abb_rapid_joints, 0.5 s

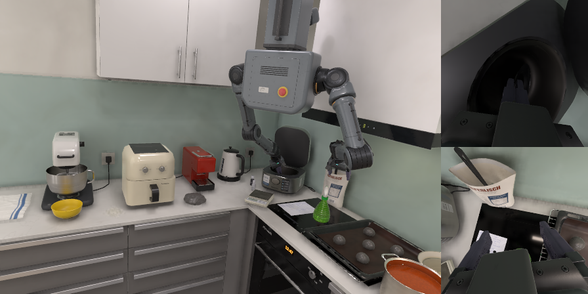R joints -25 29 -15 120 4 -61 36, 379 -273 1120, 53 -8 -84, -14 -99 0, 94. L joints 13 -8 2 56 3 -37 43, 578 162 971, 52 -9 -85, 62 -64 45, 5. Torso joints 786. Base. Camera -1312 -561 1623, 81 53 -25, 57 -82 9
T_ROB_R: MoveAbsJ [-25.0,29.2,-15.4,120.2,4.1,-60.6,35.9], vmax, fine, tool0;
T_ROB_R: g_MoveTo 93.7;
T_ROB_L: MoveAbsJ [12.8,-8.3,2.3,55.9,2.6,-37.2,43.4], vmax, fine, tool0;
T_ROB_L: g_MoveTo 4.6;
Set_torso [785.6];
Set_base [0.0,0.0,0.0];

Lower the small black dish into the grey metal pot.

T_ROB_L: MoveAbsJ [13.0,-8.3,1.8,55.7,3.4,-37.6,43.1], vmax, fine, tool0;
T_ROB_L: g_MoveTo 34.4;
Set_base [-0.2,0.1,0.0];
